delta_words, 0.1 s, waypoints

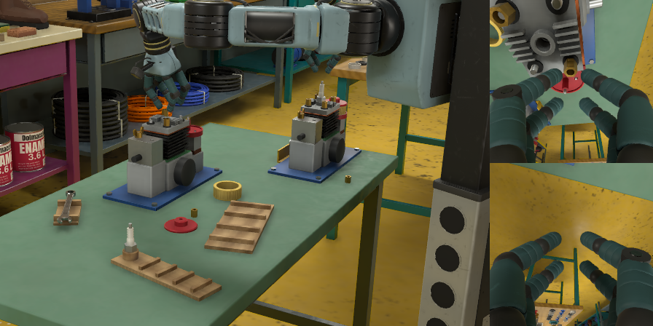R 233 429 2149, 7 96 29, -97 0 23, 19, tips 19 -18 131, 19 17 131, -19 17 131, -19 -17 131. L -162 456 1786, 17 96 23, -79 -1 61, 18, tips 19 17 131, 19 -17 131, -19 -17 131, -19 17 131. Base. Camera 648, 1 32 95, 100 -3 0

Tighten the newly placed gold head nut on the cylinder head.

R down 1 away 1 tipaway 0 close 1t500500500i500499500m500500500r500501500 L left 8 down 6 away 2 ccw 31 close 1t500499500i500500500m500501500r500500500 B500500500
